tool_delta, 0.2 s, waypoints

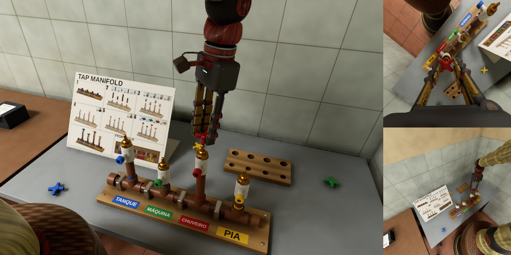R 39 338 475, -10 99 -5, -44 0 90, 36. Base. Camera 638, 1 57 82, 100 -2 0

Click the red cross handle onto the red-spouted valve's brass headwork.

R505500503500500500464
